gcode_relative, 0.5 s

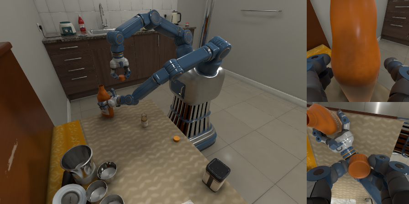R 608 -20 318, 0 0 -100, -100 -6 0, 29, tips 0 -26 116, 15 26 117, -15 25 117. L 725 -77 129, 63 -73 -28, -76 -65 0, 90, tips 0 57 116, 15 -56 117, -15 -56 117. Camera 802 794 681, -37 -73 -57, -89 46 -1

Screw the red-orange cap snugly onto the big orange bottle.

T1 G91 G1 X0.0 Y0.0 Z0.0 A0.0 B0.0 C0.0 S14.3
T1 M100 (index) 0.5 1.3 0.8
T1 M100 (middle) -0.3 1.2 0.0
T2 G91 G1 X0.5 Y-0.1 Z-0.6 A0.0 B0.0 C0.0 S61.9
T2 M100 (thumb) 0.0 -14.5 0.1
T2 M100 (index) 0.1 15.4 -0.1
T2 M100 (middle) 0.0 16.0 -0.1
